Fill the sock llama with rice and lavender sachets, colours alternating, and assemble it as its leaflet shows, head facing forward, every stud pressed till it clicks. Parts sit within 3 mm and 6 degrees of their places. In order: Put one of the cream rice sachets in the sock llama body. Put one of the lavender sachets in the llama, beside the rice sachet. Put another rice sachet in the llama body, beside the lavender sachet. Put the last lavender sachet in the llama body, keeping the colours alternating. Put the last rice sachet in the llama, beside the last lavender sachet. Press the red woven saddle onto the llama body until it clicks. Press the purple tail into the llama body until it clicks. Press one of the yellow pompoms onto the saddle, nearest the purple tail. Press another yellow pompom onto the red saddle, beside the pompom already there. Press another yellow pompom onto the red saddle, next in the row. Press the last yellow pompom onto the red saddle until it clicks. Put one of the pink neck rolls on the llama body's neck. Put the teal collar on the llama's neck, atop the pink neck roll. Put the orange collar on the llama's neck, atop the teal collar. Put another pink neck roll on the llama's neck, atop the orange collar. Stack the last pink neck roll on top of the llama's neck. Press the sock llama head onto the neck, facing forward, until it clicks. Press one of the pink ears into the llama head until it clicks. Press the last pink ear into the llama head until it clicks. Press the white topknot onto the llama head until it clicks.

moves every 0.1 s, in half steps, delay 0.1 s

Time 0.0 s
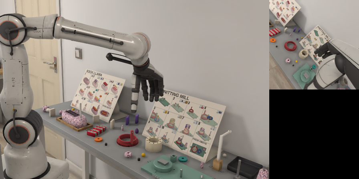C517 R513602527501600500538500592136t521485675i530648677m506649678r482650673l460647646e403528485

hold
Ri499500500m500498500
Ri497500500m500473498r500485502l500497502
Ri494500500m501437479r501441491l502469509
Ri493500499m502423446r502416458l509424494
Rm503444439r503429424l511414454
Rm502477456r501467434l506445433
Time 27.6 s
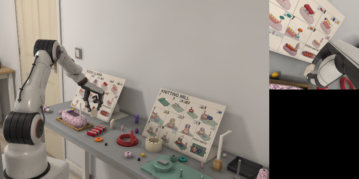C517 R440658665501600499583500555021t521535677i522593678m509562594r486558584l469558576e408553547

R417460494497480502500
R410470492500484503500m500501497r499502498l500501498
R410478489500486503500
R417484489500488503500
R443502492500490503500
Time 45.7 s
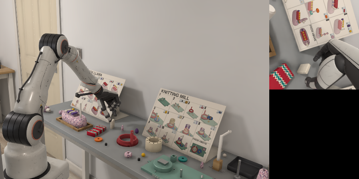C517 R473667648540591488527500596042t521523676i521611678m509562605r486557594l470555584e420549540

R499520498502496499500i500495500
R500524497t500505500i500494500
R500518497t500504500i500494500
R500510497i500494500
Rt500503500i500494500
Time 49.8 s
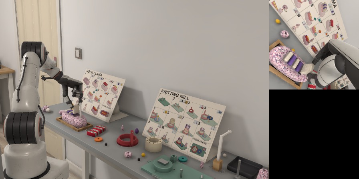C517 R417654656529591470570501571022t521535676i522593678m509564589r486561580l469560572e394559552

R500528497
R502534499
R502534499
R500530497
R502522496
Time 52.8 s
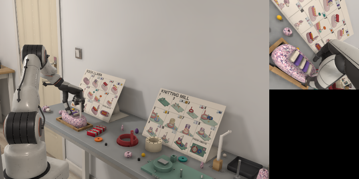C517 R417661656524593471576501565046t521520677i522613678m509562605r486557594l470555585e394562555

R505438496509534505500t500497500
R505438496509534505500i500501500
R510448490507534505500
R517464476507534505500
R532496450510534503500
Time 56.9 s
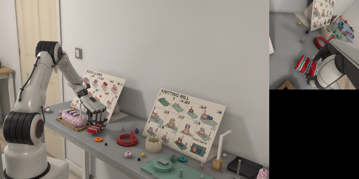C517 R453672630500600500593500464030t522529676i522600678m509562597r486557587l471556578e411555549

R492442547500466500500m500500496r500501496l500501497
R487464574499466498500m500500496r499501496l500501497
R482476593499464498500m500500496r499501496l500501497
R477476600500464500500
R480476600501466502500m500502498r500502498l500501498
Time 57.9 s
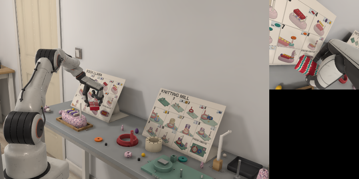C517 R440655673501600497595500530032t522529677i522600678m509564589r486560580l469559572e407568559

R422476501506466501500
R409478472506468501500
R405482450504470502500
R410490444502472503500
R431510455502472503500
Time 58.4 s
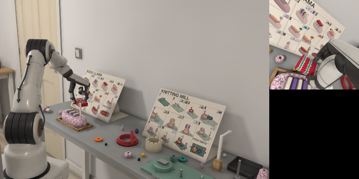C517 R416651667501600500582499557032t522529677i522600678m509564589r485561580l469559572e399553547

R452532469501470504500
R478542482500474503500
R493538491500480503500
R499522496
hold
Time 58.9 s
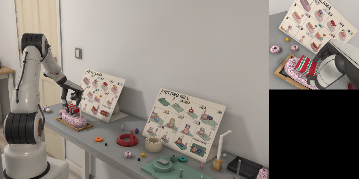C517 R409660663500600500568500573032t522529677i521600678m509564589r485561580l469559572e399549543

hold
R503498498
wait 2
R504500499
R507502499
R504506499
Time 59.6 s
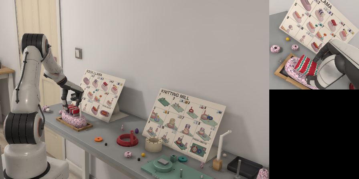C517 R410660663500600500569500573032t522529677i521600678m509564589r485561580l469559572e399550543

R502510499
R500514497
R500512497
R500510497
R500508497
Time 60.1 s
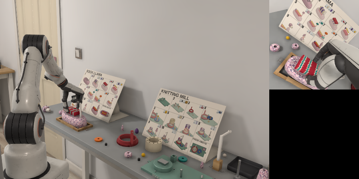C517 R410664663500600500569500573032t522529677i521600678m509564589r485561580l469559572e399551545

hold
hold
hold
R503506498
R503512498
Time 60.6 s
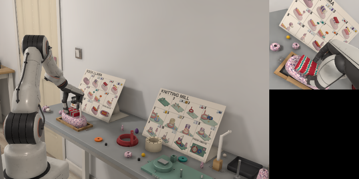C517 R410665663500600501569500573032t522529677i522600678m509564589r485561580l469559572e399551545

R502518499
R502524496
R502528496
R502528496
R502528496
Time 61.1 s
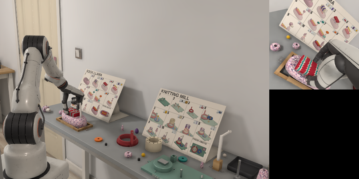C517 R410666663499600501569500573032t521528676i521599677m509564589r485561580l469559572e399552546

R502526496499498498500
R502516496
R502504496
R502496496
R502490496
R502488496
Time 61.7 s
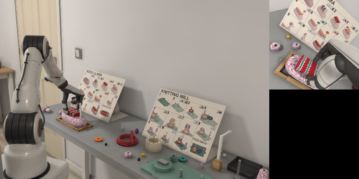C517 R410665663500600500568500573032t522528676i522599677m509564589r485561580l469559572e399552545

hold
hold
hold
R500500497t501521496i502481496
R500504497t500507499i500494499
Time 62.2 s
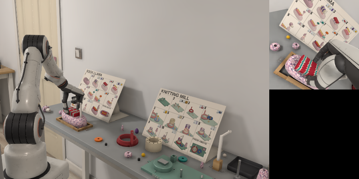C517 R410665663500600500568500573032t522528676i521599678m509564589r485561580l469559572e399551545

Rt500499500i500501500
R502498499t500498500
Rt500498500i500501500
Rt500498500i500502500
Rt500495500i500507500m500499502r500499502l500499502
Rt500496500i500507500m500499508r501496504l501497504
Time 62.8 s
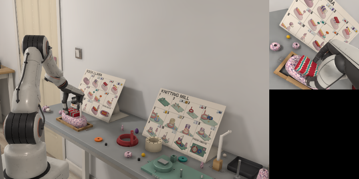C517 R410665663500600500568500573039t521524677i521604678m509564589r486560580l469559573e399551545

Rt500499500m500499508r500497508l501498507
R500496497i500502500m500500509r500499505l501499504
R500482497m500499508r500500504l500499503
R500468497t500501500m500499507r500500503l500500502
R500462497
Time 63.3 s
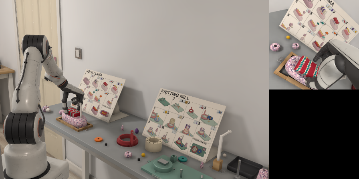C517 R410662663500600501568500573041t521523677i521609678m509562603r486557588l469556579e399550544

R500468497m500500502r500500503l501500502
R502482499r500500503l501500502
Rm500500501r500500503l501500502
Rr500500503l500500503
hold
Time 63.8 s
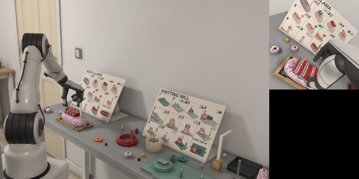C517 R410658663500600500568500573041t521523677i521609678m509562605r486557593l470556583e399549543

R503492498499500498500t500504500i500498500
R510474500495502494500t500506500i500495500l501500501
R522458503490502490500t500506500
R557474504491508492500t500505500i500496500
R592502507493514495500
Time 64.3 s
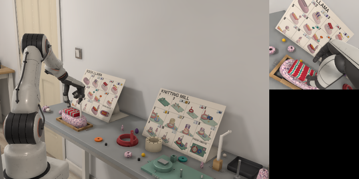C517 R417652664505600495571500571033t521529677i521605678m509562605r486557594l470556585e400550544

R606522508495514497500t500510499i501490499m500500497r500500497l500500498
R610522507498514497500t500501500i500499500m500500501r499500500l500499500
R606520503498512497500t501509499i501491499m500500498r500500498l500500498
R607520497499512496500t500496501i499503501m500500502r500500502l500500501
R607520490499514496500t500496500r500500501
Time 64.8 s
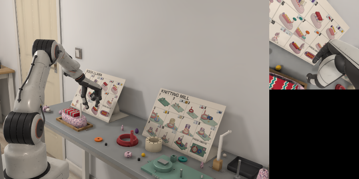C517 R446658665507599490579501562021t522537676i522598677m509562604r486557592l470556583e410557551

R604520484499512496500
R603518475496504495500
R601516466495496494500
R598514456495492494500
R594512449495490494500
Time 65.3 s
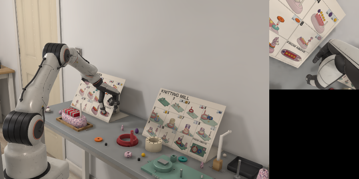C517 R474664658510598485580501560030t521531676i521602678m509562605r486557594l470556585e421559551

R591510444497490492500
R587510439495490494500
R586510438495490494500
R586508438496490495500
R586510438493490495500
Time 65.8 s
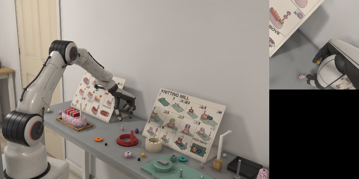C517 R499667642517597482573500568030t521531676i521602678m509562605r486557594l470556585e430555544

R579512442493490495500
R555520459493494491500
R525526480491498489500
R505520496494500492500
hold
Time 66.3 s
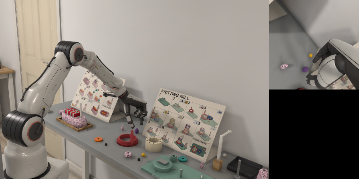C517 R512673633524594476570501571030t521531676i521602678m509562605r486557594l470556585e435557543

R499496498
hold
hold
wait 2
R497498500
hold
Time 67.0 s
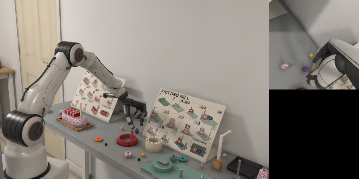C517 R512672633524594476570500571030t521531676i521602678m509562605r486557594l470556585e435557543

hold
hold
R500510497t500505500i500493499
R499520498
R499530498i500494500
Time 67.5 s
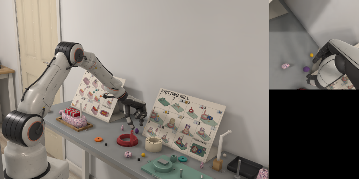C517 R511675633524594476570500571024t521534676i522597678m509562605r486557594l470556585e436558544

R499532498t500504500i500496500
R500528497i500496500
R500516497t500503500i500495500
R500506497t500503500i500495500
R499502498t500504500i500495500
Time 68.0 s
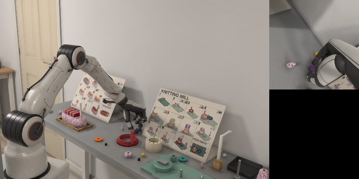C517 R511681633524594476570500571016t522539676i522591678m509562605r486557594l470556585e437560546

Ri500495500
Rt499504500i500495500
Rt499504500i500495500
Rt500504500i501494500
Rt500501500i500498500
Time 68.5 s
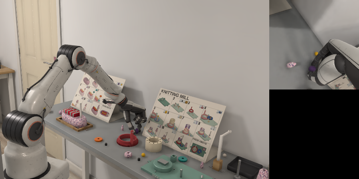C517 R511681633524594476570500571009t521543677i522585679m509562605r486557594l470556585e437561546

Rt501504499i501495498m500500498r500500499l501500499
R500494497t501508498i501492497m500499495r500500496l501500496
R499472498t501510497i501491497
R492450503t501511497i501491497m500500495r500500496l501501496
R462450520501496502500m500500495r500500496l501501496
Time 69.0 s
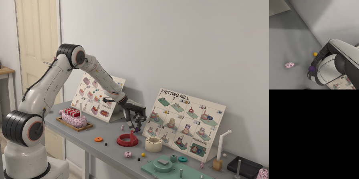C517 R511676633524594477570500571007t521544676i522584678m509561601r486557590l470556581e435558544

R432462536504490505500r500501496
R415470544503488508500m500500496r500501496l500501497
R412470547503488508500m500500496r500501496l500501497
R412472547505488506500
R413472545505488506500m500500496r500501496l500501497
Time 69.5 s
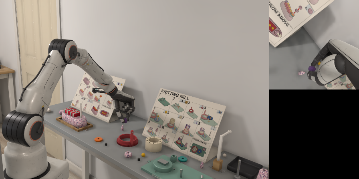C517 R489667645522596483562500578007t521544676i522584678m509562594r486558583l470558575e427554544

R411472545505488509500
R412472544505488509500m500501496r499502498l500501498
R413472541506488508500
R410470541506488508500m500502498r499502499l500501499
R410472538505490506500
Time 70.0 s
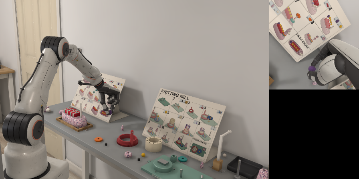C517 R465660658518598489553500585008t521544676i522584678m509563589r486560580l469559573e418551544

R408474535504492505500
R407476530498500501500
R402474534498508497500
R404478530495512494500
R401478527495512494500
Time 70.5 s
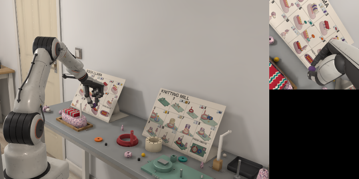C517 R438654668519597488555500584008t521544676i522584678m509564589r485560580l469560573e407554548

R403476523495512494500
R399476521494512492500
R399478521494512492500
R401482520494512492500
R410494518494512492500
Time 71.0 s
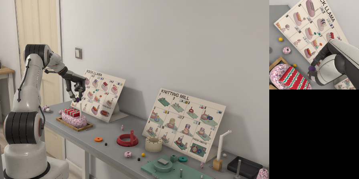C517 R411648674523595481565499576008t521544676i522584678m509564589r485560580l469560572e394566557

R421510516494512492500
R440538511493508495500
R461562505
R483564501
R496550498
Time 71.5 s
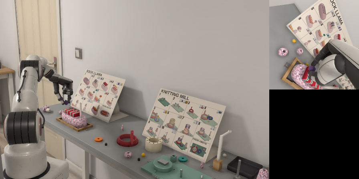C517 R396659677526594476569500572008t521544676i522584678m509564589r485560580l469560572e385584565

R503530498
hold
hold
hold
hold
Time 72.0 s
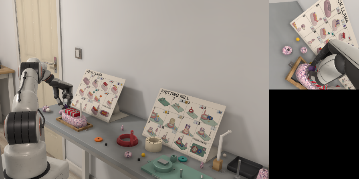C517 R396663677525594476569500572008t521544676i522584678m509564589r485560580l469560572e385585565

R500498497
hold
R502496496
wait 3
R503500495
R505502493
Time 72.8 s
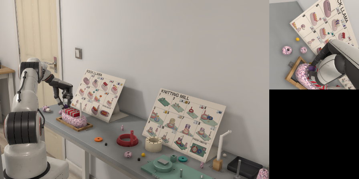C517 R396663677525594476569500572008t521544676i522584678m509564589r485560580l469560572e385584565

R503506495
R500508497498500501500
R500508497
R502508496500500500500
hold
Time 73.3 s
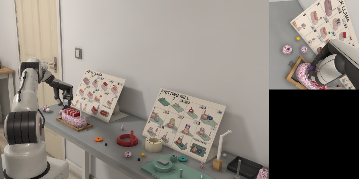C517 R397664676525594475569501572008t520545676i522584678m509564589r485560580l469560572e385584565

hold
R500502497
R502498496t503509498r500501499
R502496496
R502492496
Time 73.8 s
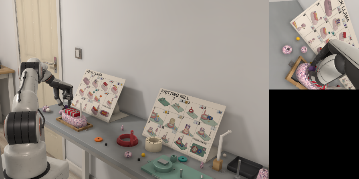C517 R397664676525594475569500572008t521545676i522584678m509564589r486561580l469560572e385584565

hold
hold
R500498497
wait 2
R500496497498500504500
R499498498497500505500
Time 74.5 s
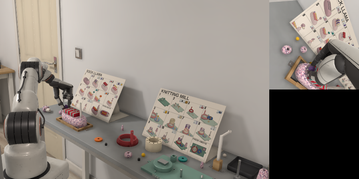C517 R397663676525594475569501572008t522544676i522584678m509564589r486561580l469560572e385584565

R500502497
R500506497
R500504497
R500504497
hold
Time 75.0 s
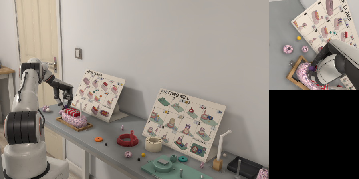C517 R396664676523594474569503572008t522544676i522584678m509564589r486561580l469560572e385585566

hold
hold
hold
hold
R503502498t501516496i502486496m500500501
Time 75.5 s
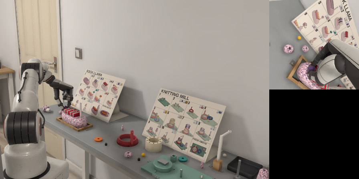C517 R396665676523594474569503572008t522544676i522584678m509564589r486561580l469560572e385585566

R503508498t502521494i503481494
R502514496i503480494
R503518495i503480493m500500499
R505520493
R505520493
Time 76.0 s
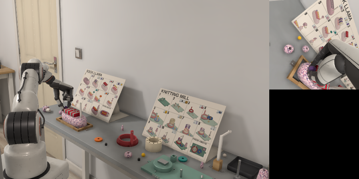C517 R397666676523594475569503572007t520545676i522583678m510564589r486561580l469560572e386585566

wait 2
R502512496
R502504496
R502496496
R500488497
R500488497
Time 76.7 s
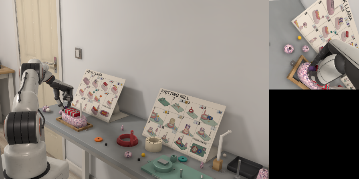C517 R397666676523594474569503572007t521545676i522583678m510564589r486561580l469560572e386586566

R500490497
hold
hold
R500500497t501510498i502490497
R500504497t501500500i500499500
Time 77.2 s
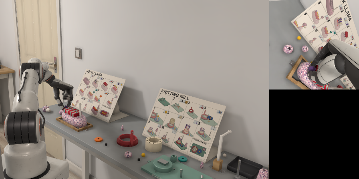C517 R397665676523594474569503572007t521545676i522583678m510564589r486561580l469560572e386585566

R500504497t500499500i500501500
Rt500499500i500501500
Rt500498500i499502500
Rt500497500i499502500
Rt501491500i499511499m500498506r500498505l501497503
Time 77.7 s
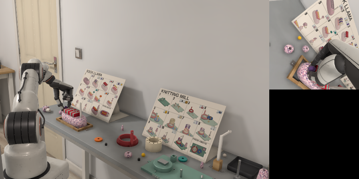C517 R396666676523594474569503572012t521542676i522586679m510564589r486561580l469560572e385586566

Rt500493500i499510499m500499506l500498504
Rt500497500i499507500m499498511r500496506l501497508
R503494498501500502500t500501500i500502500m499500507r500498507l501499505
R503474498506500508500t500497500i500504500m499501506r500499506
R505448496514502514500m500500503r500500506l501500502
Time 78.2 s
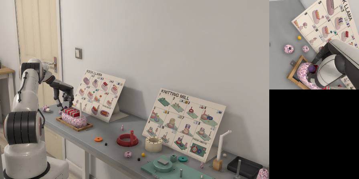C517 R396664676521595475569504572022t521536676i521598678m509562600r486557589l469556580e386583565

R508424494520502520500i500503500m500500503r500500503l500500502
R510420497526504523500m500500503r500500503l500500502
R518448519527506525500m500500503l500500503
R525490541527510525500
R530530563526510523500
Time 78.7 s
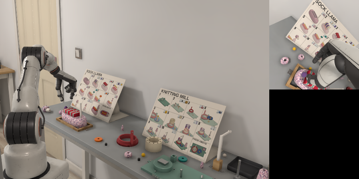C517 R399651682501600497572502570027t521532676i522601678m509562605r486557594l469556584e393565557

R526548579525508521500m500500501l501499501
R516560584525502521500
R505562587525498519500
R500560584525494519500
R498560578524494517500
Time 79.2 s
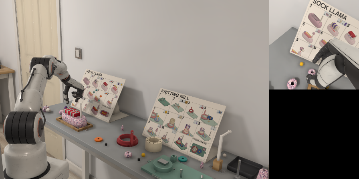C517 R401666706482597516572502570027t521532676i522601678m509561605r486557594l470555585e399583567

R501554553517496512500
R501544527511498507500
R501524512
hold
hold
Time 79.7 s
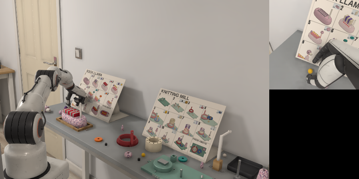C517 R400675714475594523570501571027t521532676i522601678m509561605r486557594l470555585e401595571

hold
R503512498502500499500t501505500i500495500
R503524498
R503528498t500504500
R502520499t500504500i500495500
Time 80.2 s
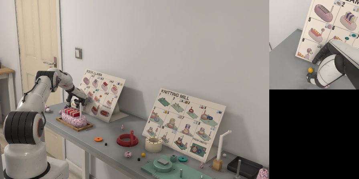C517 R401680714476594524570500571021t522537676i522597678m509562605r486557594l470555585e401597571

R500508497i500495500
R502504496t500503500i500496500
Rt500504500i500495500
Ri500495500
Rt500504500i500495500
